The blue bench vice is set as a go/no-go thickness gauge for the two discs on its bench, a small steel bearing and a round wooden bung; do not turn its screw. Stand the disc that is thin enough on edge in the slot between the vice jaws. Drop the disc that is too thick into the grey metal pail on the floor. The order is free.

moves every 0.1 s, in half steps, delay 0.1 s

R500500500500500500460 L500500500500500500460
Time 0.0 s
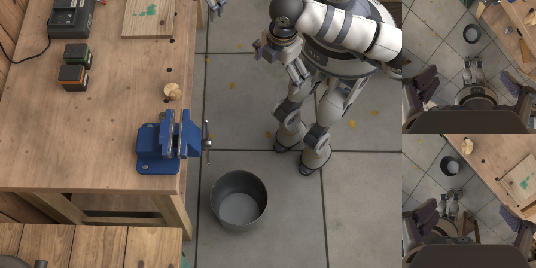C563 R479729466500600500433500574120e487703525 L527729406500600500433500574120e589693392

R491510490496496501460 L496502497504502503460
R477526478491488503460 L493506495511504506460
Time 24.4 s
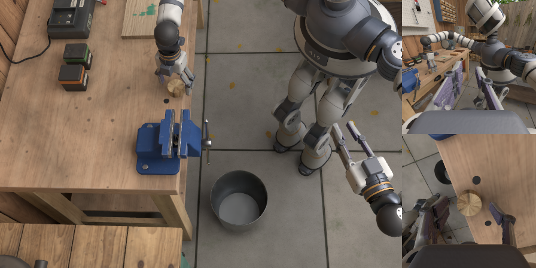C563 R453790440497600494407500536086e471724509 L563735367471506595596501529027e626754356

hold
R500500500
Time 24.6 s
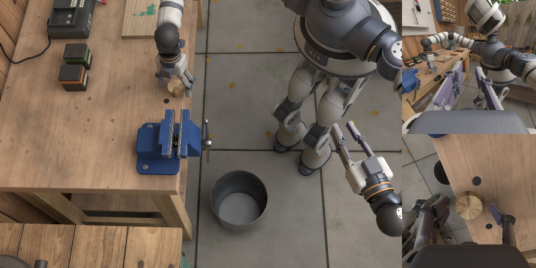C563 R453792440497600494407500536086e471725509 L563735367471506595596501529027e626754356

R500500500500500500460
R500500500500500500460
R500500500500500500460
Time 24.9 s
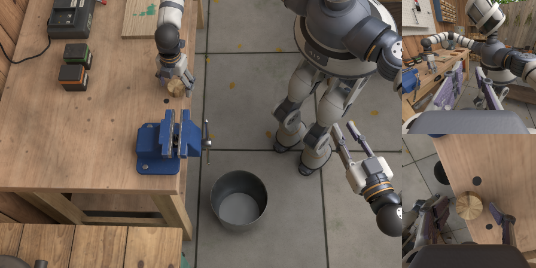C563 R453792440497600494407500536086e471725509 L563735367471506595596501529027e626754356

hold
R500500500500500500460
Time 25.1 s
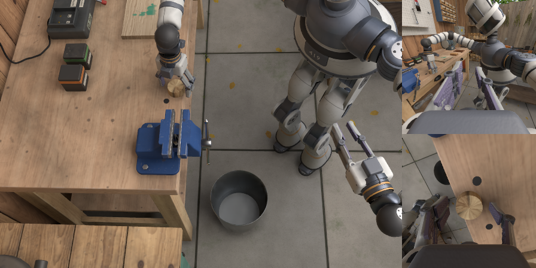C563 R453792440497600494407500536079e471725509 L563735367471506595596501529027e626754356

R500500500500500500460
R500500500500500500490
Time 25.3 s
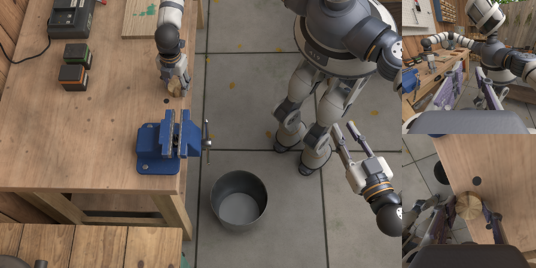C563 R453792440497600494407500536054e471725509 L563735367471506595596501529027e626754356

R500500500500500500490
R500500500500500500490
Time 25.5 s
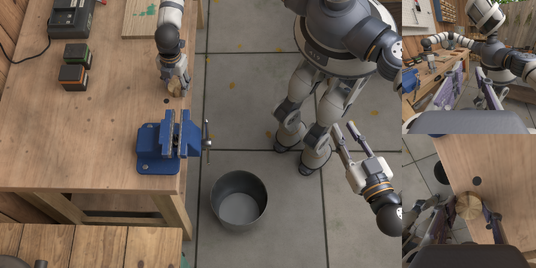C563 R453792440497600494407500536054e471725509 L563735367471506595596501529027e626754356

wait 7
R503478505498500500500
R509454508
